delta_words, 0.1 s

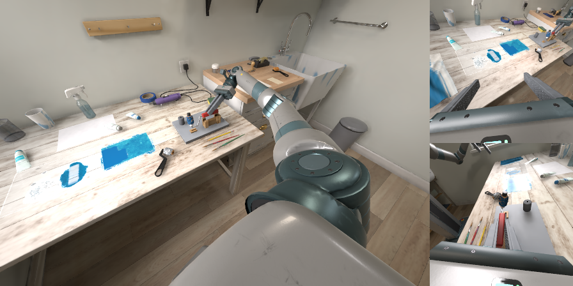R -32 445 660, -61 53 -59, -50 32 80, 17. L -610 364 40, 15 63 76, 95 -30 6, 128. Base. Camera 549, 0 72 69, 100 0 0

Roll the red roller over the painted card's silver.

R right 2 down 7 away 2 tipaway 2 ccw 1 tipleft 1 close 17 L right 0 B500500500
